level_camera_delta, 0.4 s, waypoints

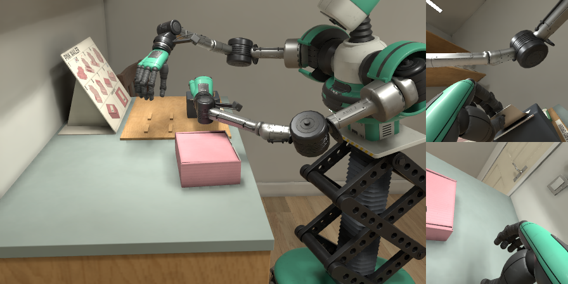R -173 341 1270, -4 99 -12, -37 -13 -92, 61, tips 15 9 125, 20 84 125, 4 85 125, -13 86 122, -28 87 109. L -25 381 1438, -8 49 87, 4 87 -49, 0, tips 16 -43 122, 22 -52 125, 4 -53 124, -12 -48 120, -28 -52 109. Base. Camera 1347, 0 36 93, 100 -1 0

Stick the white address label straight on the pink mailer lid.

R500501501500500500499t500500500i500500500m500500500r500500500l501500500 L517474434508486501500t501488496i498510495m500504498r500501500l500501500 B500500500
